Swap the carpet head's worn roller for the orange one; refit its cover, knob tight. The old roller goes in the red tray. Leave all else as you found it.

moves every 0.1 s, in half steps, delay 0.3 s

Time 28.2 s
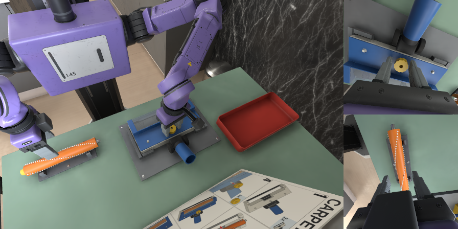C556 R421621302500600500548500412056e338559311 L509635326500600500419500441042e536563403

L500500500500500500460
hold
L500500500500492500500
L500500500500452500500
L500500500500408500500
L500500500500378500500e475460499
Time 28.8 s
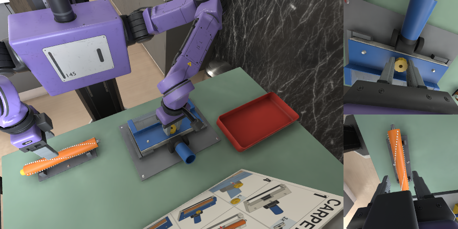C556 R421621302500600500548500412056e338559311 L508635326500600500418500443031e536563403

L500500500500368500500
L500500500500366500500
L500500500500366500500
L500500500500366500500e455454495
L500500500500366500500
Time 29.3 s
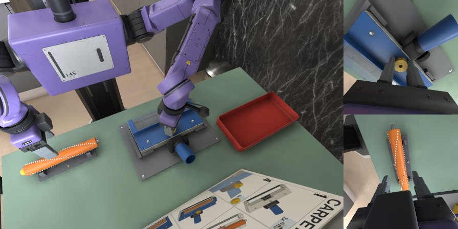C556 R421621302500600500548500412056e338559311 L508635326500600500470500405031e532557403

L500500500500366500500
L500500500500366500500
L500500500500366500500e439458487
L500500500500366500500
L500500500500366500500
